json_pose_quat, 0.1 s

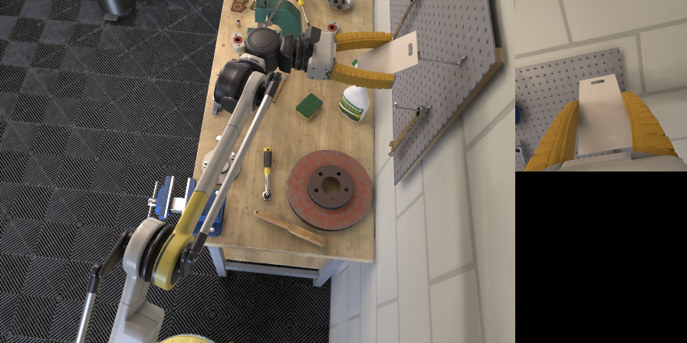R 880 -40 1641, 53 -85 3, -85 -53 0, 78. Camera 274 -159 2350, 32 23 -92, 61 -79 1
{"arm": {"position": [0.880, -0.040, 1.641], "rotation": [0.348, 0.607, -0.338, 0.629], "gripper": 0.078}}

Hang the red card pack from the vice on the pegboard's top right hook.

{"arm": {"position": [0.886, -0.050, 1.643], "rotation": [0.348, 0.606, -0.336, 0.631], "gripper": 0.075}}
